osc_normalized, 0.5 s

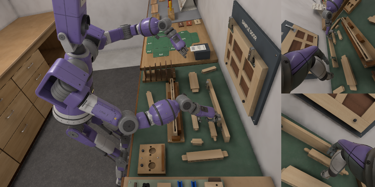R 661 -74 39, 12 7 -99, 99 -1 12, 62, tips 15 8 124, 23 85 125, 6 85 125, -10 40 67. L 567 306 234, 37 19 -91, -36 93 5, 19, tips 15 -23 125, 15 -71 125, 6 -44 74, -10 -40 66. Base. Camera 502 -754 908, -18 72 -67, 98 8 -19

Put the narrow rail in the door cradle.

[0.008, -0.016, -0.064, -0.028, -0.015, 0.000, -0.28, 0.000, 0.000, 0.000, 0.000, 0.000, 0.000, 0.000, 0.000, 0.000, 0.000, 0.000, 0.000, 0.000, 0.000, 0.000, 0.000, 0.000, 0.000, 0.60, 0.000, 0.000, 0.000, 0.000, 0.000, 0.000, 0.000, 0.000, 0.000, 0.000, 0.000, 0.000, 0.000, 0.000, 0.000]
